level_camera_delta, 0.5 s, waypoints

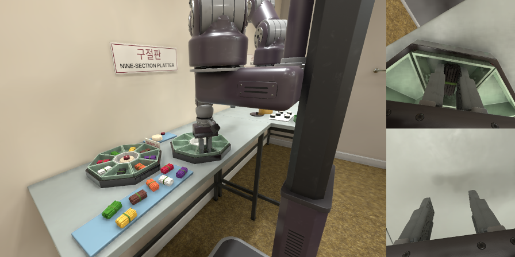R 244 218 1035, 0 100 1, -54 1 -84, 55. L 40 338 669, 0 100 0, -98 0 -22, 22. Base. Camera 372, -1 33 94, 100 4 0

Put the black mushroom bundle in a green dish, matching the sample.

R500500500500500500500 L500505500500500500499 B500500500
